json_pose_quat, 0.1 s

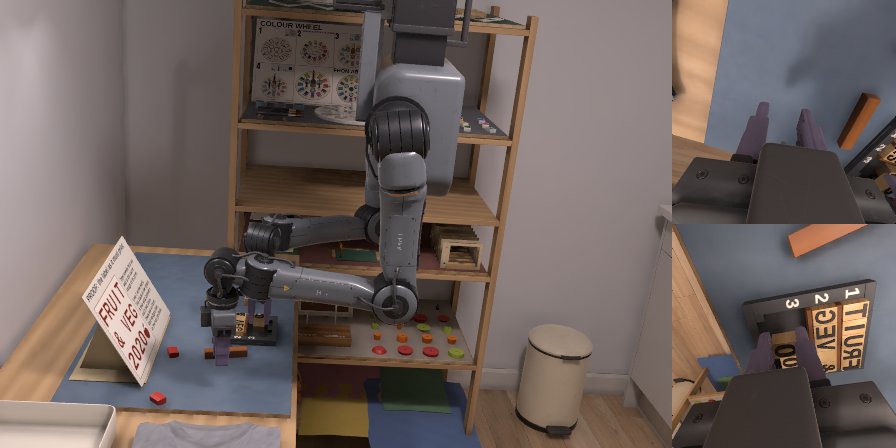R 318 7 70, 0 0 -100, 100 7 0, 27. L 376 233 87, 0 0 -100, 27 -96 0, 34. Base. Camera 158 1669 920, -1 -94 -33, -100 -2 8
{"right": {"position": [0.318, 0.007, 0.070], "rotation": [0.000, -0.683, -0.730, -0.002], "gripper": 0.027}, "left": {"position": [0.376, 0.233, 0.087], "rotation": [0.000, 0.991, 0.137, 0.001], "gripper": 0.034}, "base": [0.000, 0.000, 0.000]}

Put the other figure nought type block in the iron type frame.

{"right": {"position": [0.318, 0.007, 0.054], "gripper": 0.017}, "left": {"position": [0.376, 0.232, 0.087]}}
